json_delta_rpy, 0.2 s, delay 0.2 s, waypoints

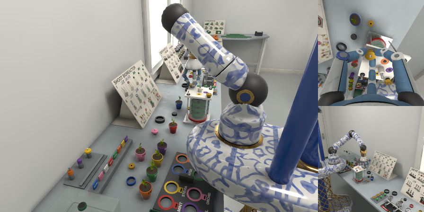R 346 -356 197, 1 0 -100, -100 8 -1, 20, tips 0 -19 146, 13 10 145, -14 13 146. Base. Camera 60 607 602, 40 -78 -48, -89 -45 -2

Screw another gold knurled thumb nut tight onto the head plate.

{"arm": {"position": {"x": 0.4, "y": 1.9, "z": -1.2}, "rotation": {"roll": 0.2, "pitch": 0.4, "yaw": -39.2}, "grip": 0.04, "thumb": {"thumb_x": 0.0, "thumb_y": 11.3, "thumb_z": -4.7}, "index": {"index_x": -9.8, "index_y": -3.2, "index_z": -4.1}, "middle": {"middle_x": 7.3, "middle_y": -17.6, "middle_z": -7.0}}, "base": {"forward": 0.0, "left": 0.5, "turn_left": 0.0}}
